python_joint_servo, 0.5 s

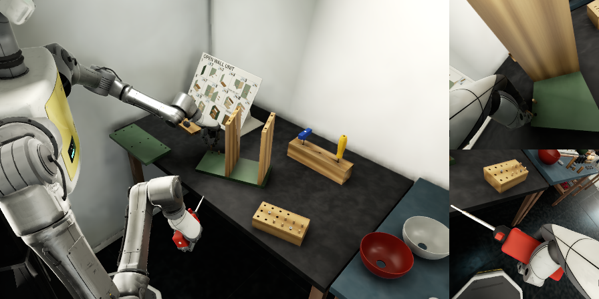R joints 15 27 -62 127 12 -109 107, 372 -85 827, -30 25 -92, 76 -52 -39, 0, tips 17 40 129, 24 57 132, 6 49 131, -11 57 130. L joints 13 58 -42 100 27 -43 43, 587 404 810, 0 0 -100, -99 11 0, 0, tips 17 -40 134, 17 -61 135, 7 -47 74, -11 -44 66. Torso joints 823. Base. Camera 313 -802 1736, 21 76 -61, 96 -26 0
right.servo_j([0.255, 0.476, -1.088, 2.222, 0.206, -1.911, 1.863])
right.gripper.move(0.000)
right.move_thumb(0.017, 0.040, 0.129)
right.move_index(0.024, 0.057, 0.132)
right.move_middle(0.006, 0.049, 0.131)
right.move_ring(-0.011, 0.057, 0.130)
left.servo_j([0.234, 1.005, -0.728, 1.749, 0.472, -0.745, 0.755])
left.gripper.move(0.000)
left.move_thumb(0.017, -0.040, 0.134)
left.move_index(0.017, -0.061, 0.135)
left.move_middle(0.007, -0.047, 0.074)
left.move_ring(-0.011, -0.044, 0.066)
torso.move(0.823)
base.move(0.000, 0.000, 0.000)

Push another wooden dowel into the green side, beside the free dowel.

right.servo_j([0.255, 0.477, -1.088, 2.224, 0.204, -1.911, 1.864])
right.move_thumb(0.010, 0.060, 0.122)
right.move_index(0.022, 0.046, 0.128)
right.move_middle(0.006, 0.049, 0.130)
right.move_ring(-0.011, 0.055, 0.129)
left.servo_j([0.234, 1.000, -0.728, 1.750, 0.467, -0.749, 0.758])
left.move_thumb(0.017, -0.044, 0.133)
left.move_index(0.018, -0.058, 0.135)
